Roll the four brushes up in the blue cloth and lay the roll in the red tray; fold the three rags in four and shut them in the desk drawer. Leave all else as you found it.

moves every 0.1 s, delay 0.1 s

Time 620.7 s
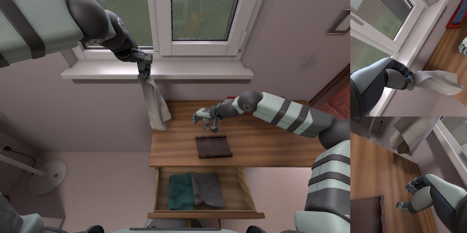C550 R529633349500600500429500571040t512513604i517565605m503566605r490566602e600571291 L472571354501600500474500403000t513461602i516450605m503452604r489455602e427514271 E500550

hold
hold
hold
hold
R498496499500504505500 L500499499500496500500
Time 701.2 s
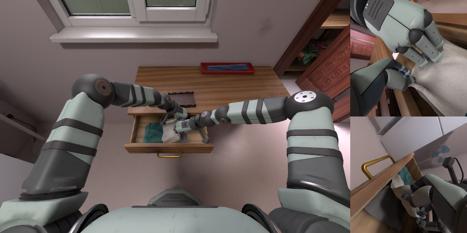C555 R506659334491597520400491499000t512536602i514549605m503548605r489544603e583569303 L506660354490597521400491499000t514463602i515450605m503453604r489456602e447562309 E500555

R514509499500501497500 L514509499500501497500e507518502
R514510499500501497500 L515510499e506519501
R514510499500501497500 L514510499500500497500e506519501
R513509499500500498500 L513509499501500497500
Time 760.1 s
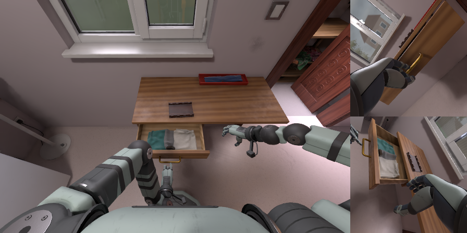C555 R566653322500600500436500576059t512504605i518575606m503575605r489576602e621567259 L491700293500588547500547412008t514460602i517419607m504461604r490442602e465619292 E500555

Li500499499
Lt499500501r500505500
Lr500505500
L499499499i501497498r500505500
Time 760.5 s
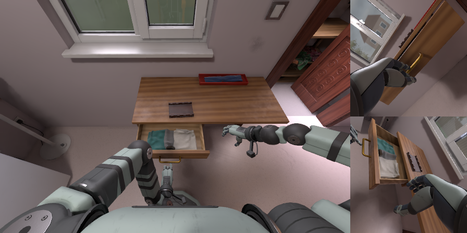C555 R566653322500600500436500576059t512504605i518575606m503575605r489576602e621567259 L491700293500589547500547411012t513464605i517421607m504458605r490447602e465619292 E500555

Lt499499499i501494498r500501500
Lt500489496i500498500m500502499r500490500
Lt499500500i500493498m499500500r500499500
Li500498499r500505500
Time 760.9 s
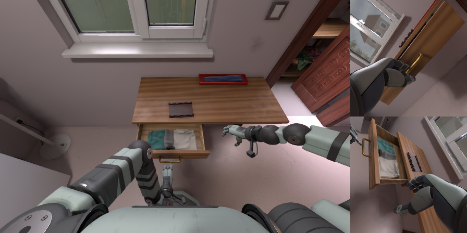C555 R566653322500600500436500576059t512504605i518575606m503575605r489576602e621567259 L491699293500589547500547411008t514459603i518419607m504458605r490445602e465619292 E500555

Li500500499r500506500
Li500503499r500506500
Li500503499r500506500
Li500504500r500506500
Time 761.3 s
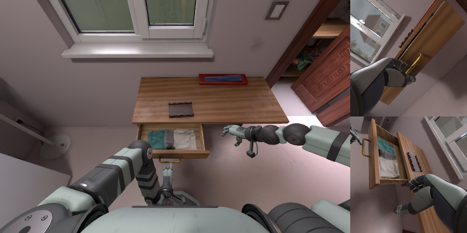C555 R566653322500600500436500576059t512504605i518575606m503575605r489576602e621567259 L491699293500589547500547411011t513462604i517419605m503458605r489453603e465619292 E500555

Li500506500
Li500506500
Li500505500
Li500506500
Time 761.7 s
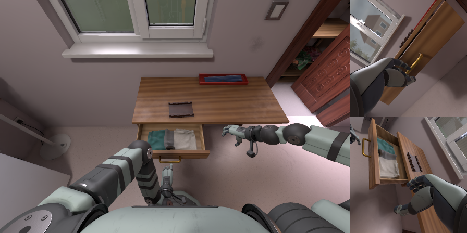C555 R566653322500600500436500576059t512504605i518575606m503575605r489576602e621567259 L491699293500589547500547411008t513462604i517425605m503458605r489458603e465619292 E500555

Li500506500
Li500505500
Li500505500
Li500505500
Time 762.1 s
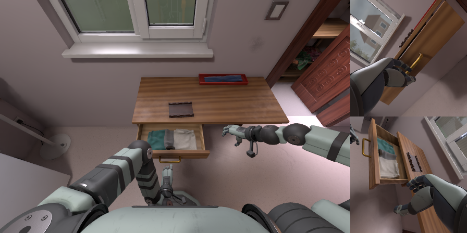C555 R566653322500600500436500576059t512504605i518575606m503575605r489576602e621567259 L491699293500589547500547411004t513462604i517432605m503458605r489458602e465619292 E500555

Li500505500
Li500505500
Li500505500
Li500504500
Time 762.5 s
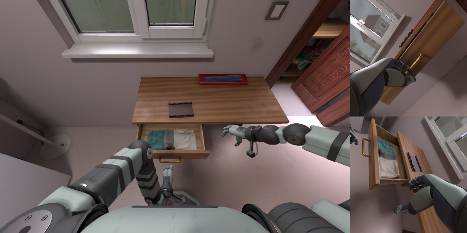C555 R566653322500600500436500576059t512504605i518575606m503575605r489576602e621567259 L491699293500589547500547411001t513462604i517438605m503458605r489458602e465619292 E500555

Li500504500
Li500504500
Li500504500
Li500504500
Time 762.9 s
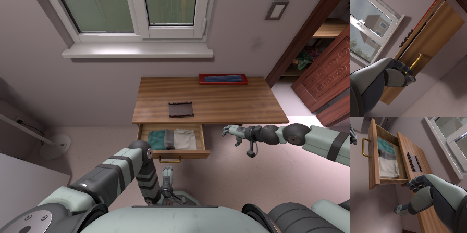C555 R566653322500600500436500576059t512504605i518575606m503575605r489576602e621567259 L491699293500589547500547411000t513462604i517444605m503458605r489458602e465619292 E500555

Li500505500
Li500505500
Li500505500
L499500501i500505500
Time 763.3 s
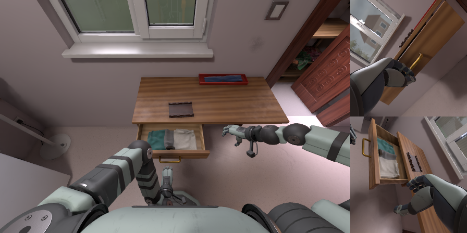C555 R566653322500600500436500576059t512504605i518575606m503575605r489576602e621567259 L491699293500589547500547411000t513462604i517450605m503458605r489458602e465619292 E500555

L500503506i500505500
L501505511i500506500e489502503
L501505512t500499499m501500500e488501503
L500503513501500500500t500495499i500503499m501502500e491500503
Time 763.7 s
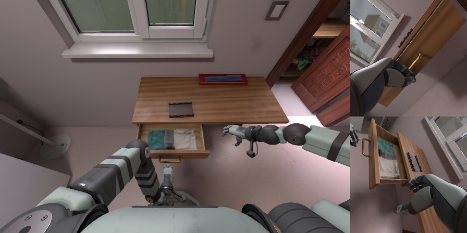C555 R566653322500600500436500576059t512504605i518575606m503575605r489576602e621567259 L491701297500589547500547411000t513463605i517454606m503458605r489458602e463619292 E500555

L500502511t500495499i500502498
L500501509m500501500
L500500507t500497499i500502499
L499499507t500496498i500503499
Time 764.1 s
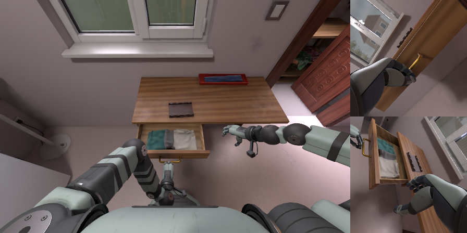C555 R566652322500600500436500576059t512504605i518575606m503575605r489576602e621567259 L492702301500588547500547412000t513463605i518454605m504460605r489458602e460619293 E500555

L499499510
L499500513
L499500516
L499500518
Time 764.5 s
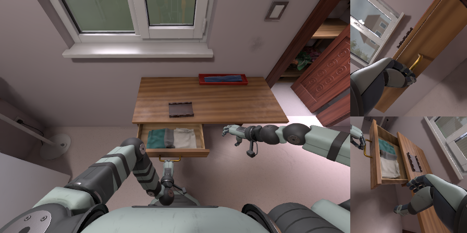C555 R566652323500600500436500576059t512504605i518575606m503575605r489576602e621567260 L492702305500588547500547412000t513464604i518455605m504463603r490459602e459619295 E500555

L499500521
L499500522
L499500523
L499500525
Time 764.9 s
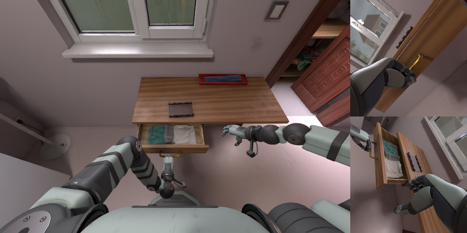C555 R566652323500600500436500576059t512504605i518575606m503575605r489576602e621567260 L492702312500588547500547412000t513464604i518455605m504463603r490459602e456618296 E500555

L499500526
L499500525
L499500524
L499500523
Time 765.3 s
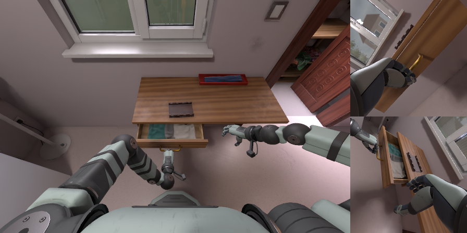C555 R566652323500600500436500576059t512504605i518575606m503575605r489576602e621567260 L492702321500588547500547412000t513464604i518455605m504463603r490459602e451617297 E500555

L499500522
L499500521
L499500521t499496498
L499500520
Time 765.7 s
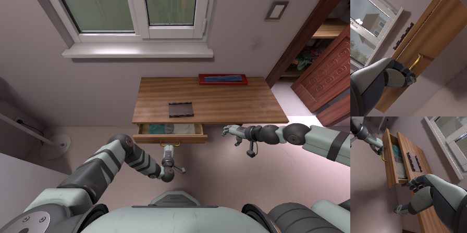C555 R566652323500600500436500576059t512504605i518575606m503575605r489576602e621567260 L492702328500588547500547412000t513464604i518455605m504463603r490459602e448617298 E500555

L499500519
L499500519
L499500519
L499500518
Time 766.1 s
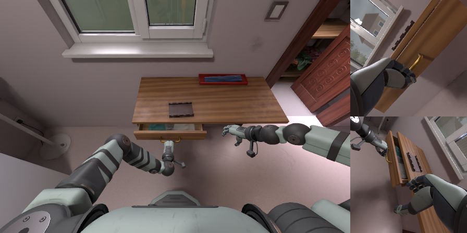C555 R566652323500600500436500576059t512504605i518575606m503575605r489576602e621567260 L492702335500588548500548412000t513464604i518456605m504463603r490459602e445617298 E500555

L499500517
L499500516
L499500512
hold
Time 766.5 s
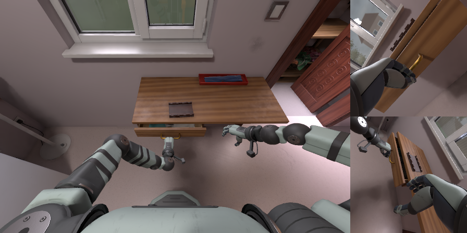C555 R566652323500600500436500576059t512504605i518575606m503575605r489576602e621567260 L492702341500588548500548412000t513464604i518456605m504463603r490459602e444617297 E500555

Li500501500
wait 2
L499500505
L499500508
L499500509
L499500509
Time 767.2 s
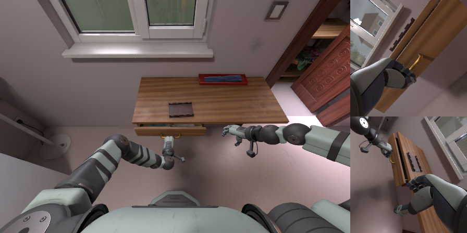C555 R566652323500600500436500576059t512504605i518575606m503575605r489576602e621567260 L492702342500588548500548412000t513464604i518455605m504464603r490460602e444617297 E500555

L499500509t500496499
L499500509
L499500509
L499500509
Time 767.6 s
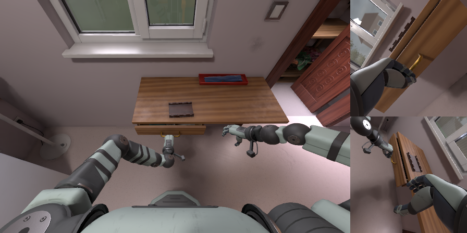C555 R566652323500600500436500576059t512504605i518575606m503575605r489576602e621567260 L492702344500588548500548412000t514464604i518455605m504464603r490460602e444617297 E500555

L499500509
L499500509
L499500509
L499500508
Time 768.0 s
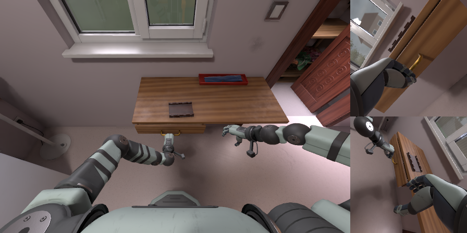C555 R566652323500600500436500576059t512504605i518575606m503575605r489576602e621567260 L492702347500588548500548412000t514464604i518455605m504464603r490460602e444617297 E500555

L499500508
L499500509
L499500508
L499500507
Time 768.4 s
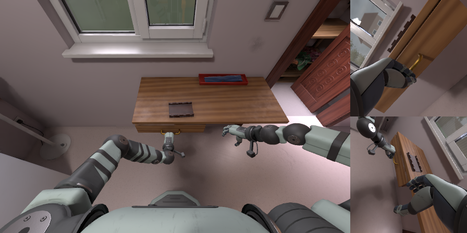C555 R566652323500600500436500576059t512504605i518575606m503575605r489576602e621567260 L492702349500588548500548412000t514464604i518455605m504464603r490460602e444618297 E500555

L499500506
L499500506t499495498e498504497
L499500506e498504497
L499500506e500502499
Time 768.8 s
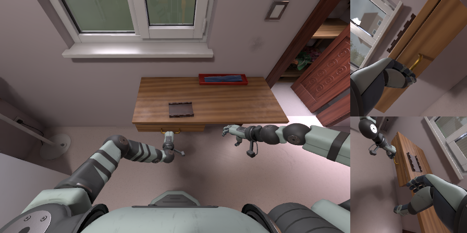C555 R566652323500600500436500576059t512504605i518575606m503575605r489576602e621567260 L492702350500588548500548412000t514464604i518455605m504464603r490460602e443618297 E500555

L499500507
L499500507
L499500506
L499500506
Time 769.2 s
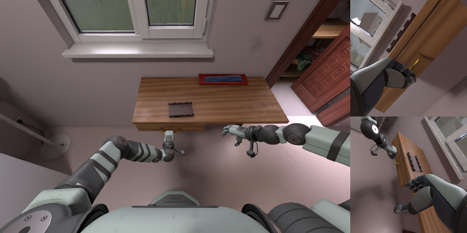C555 R566652323500600500436500576059t512504605i518575606m503575605r489576602e621567260 L492702351500588548500548412000t513464604i518456605m504464603r490460602e443619296 E500555

L499500508
L499500508
L499501509
L499501500
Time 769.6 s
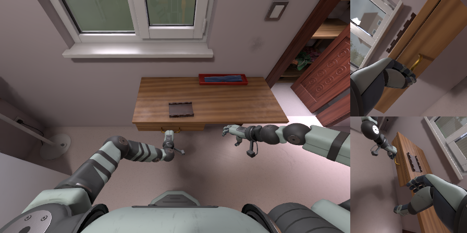C555 R566652323500600500436500576059t512504605i518575606m503575605r489576602e621567261 L492702352500588548500548412000t513464604i518457605m504465602r490461601e444619297 E500555

hold
Lt499496499
L499499502
hold
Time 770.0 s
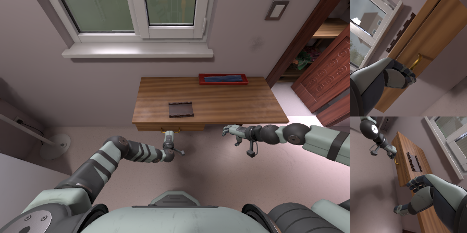C555 R566652323500600500436500576059t512504605i518575606m503575605r489576602e621567260 L492702351500588548500548412000t513464604i518455605m504463603r490459602e443618296 E500555

hold
L499499496
L498499489499500499500
L498499484
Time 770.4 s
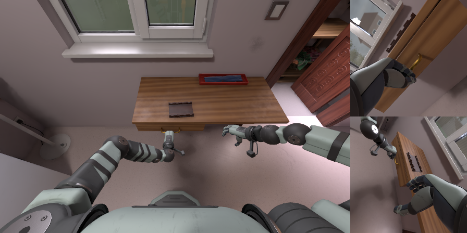C555 R566652322500600500436500576059t512504605i518575606m503575605r489576602e621567259 L492702350500588548500548412000t513464604i518455606m504462604r490459602e443618296 E500555

L498498482
L498497482
L497496482
L496496482498502500500t500497499i499503499
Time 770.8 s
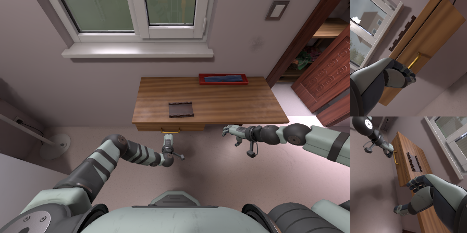C555 R566652322500600500436500576059t512504605i518575606m503575605r489576602e621567259 L491701343501588547500547412000t513463604i518455606m504460605r490458602e442617297 E500555

L494496482496504500500i499502499r500499500
L492495482495505501500t499506501i500495501m499491502r499491501
L491494481495506501500t499523501i500481501m499480502r499481502
L489493481495507500500t499533500i501472499m499465501r500473500
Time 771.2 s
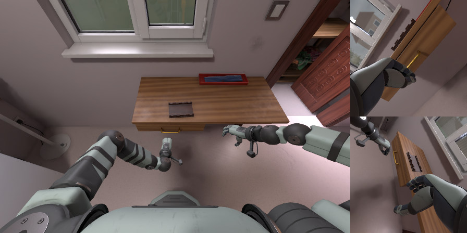C555 R566652322500600500436500576059t512504605i518575606m503575605r489576602e621567259 L489699336502591542495542410000t513464604i518453606m503458605r489456603e440613299 E500555

L488492482495507500500t500528499i500477499m501475499r501475499
L488492484495506501500t500516499m501485498r501484498
L488493485495506501500t500495500i499506500m501506499r500504499
L488493487495506501500t500494500i500506500m500506500r500505499e489487504
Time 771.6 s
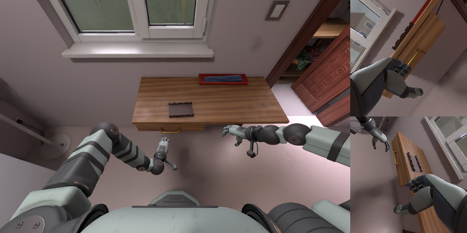C555 R566652322500600500436500576059t512504605i518575606m503575605r489576602e621567259 L485697329505593536487537408054t512494605i518427606m503427606r489428603e436605303 E500555

L489493488495506501500t500498500i500501500m500501500r500501500
L488493488496505501500t500506500i500493500m500493500r500493500
L488492489496505501500t500510500i500490500m500490500r500490500
L489492490496506501500t500511500i500489500m500489500r500489500
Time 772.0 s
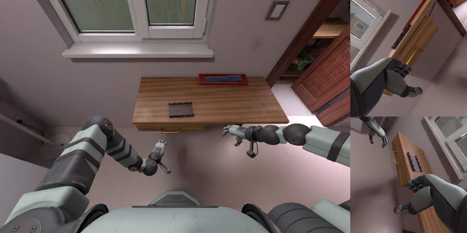C555 R566652322500600500436500576059t512504605i518575606m503575605r489576602e621567259 L480694323507596528478529407051t512492605i518429606m503429606r489428602e433599305 E500555

L488493491495506501500t500511499i500490499m500489499r500490500
L487493491495505501500t500511499i500491499m500489500r500490500
L487493493496505501500i500493499m500492500r500493500
L493495496r500495500
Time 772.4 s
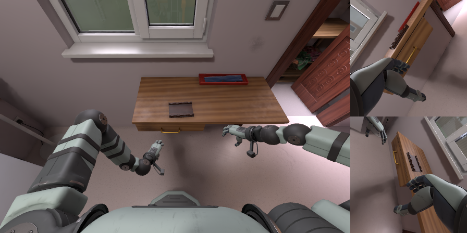C555 R566653322500600500436500576059t512504605i518575606m503575605r489576602e621567259 L475691319507598521470522407079t512506604i518415605m503414605r489415603e430592306 E500555

L497498498
hold
hold
hold
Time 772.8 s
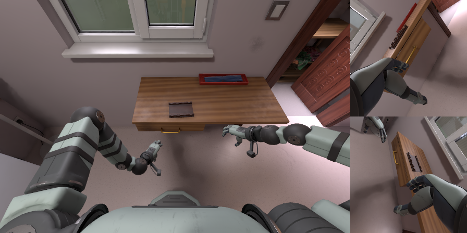C555 R566653322500600500436500576059t512504605i518575606m503575605r489576602e621567259 L474690318507598519467520408081t512510603i518413605m503410606r489410603e429590307 E500555

hold
hold
hold
hold
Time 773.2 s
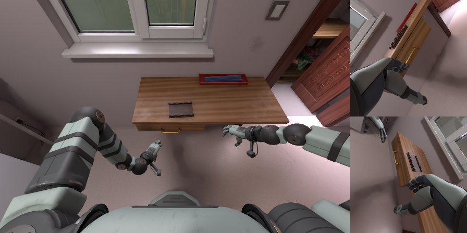C555 R566653322500600500436500576059t512504605i518575606m503575605r489576602e621567259 L474690318507598519467520408081t512510603i518413605m503410606r489409603e429590307 E500555

hold
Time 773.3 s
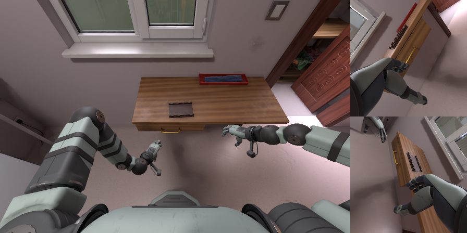C555 R566653322500600500436500576059t512504605i518575606m503575605r489576602e621567259 L474690318507598519467520408081t512510603i518413605m503410606r489409603e429590307 E500555

hold
hold
hold
hold
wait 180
done
